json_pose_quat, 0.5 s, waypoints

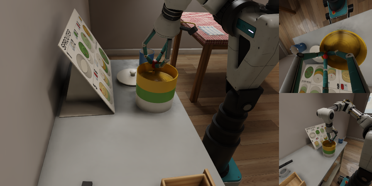R 376 -30 1000, 8 -33 -94, 67 72 -20, 13, tips 0 -12 198, 11 7 198, -12 7 199. Camera 504 636 1336, -9 -81 -58, -100 7 6
{"arm": {"position": [0.376, -0.030, 1.000], "rotation": [0.099, 0.346, 0.922, -0.144], "gripper": 0.013, "thumb": [0.000, -0.012, 0.198], "index": [0.011, 0.007, 0.198], "middle": [-0.012, 0.007, 0.199]}}

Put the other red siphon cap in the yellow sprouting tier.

{"arm": {"position": [0.376, -0.030, 0.985], "rotation": [0.100, 0.346, 0.922, -0.145], "gripper": 0.000, "thumb": [0.000, 0.002, 0.194], "index": [-0.008, -0.003, 0.190], "middle": [0.010, -0.005, 0.188]}}
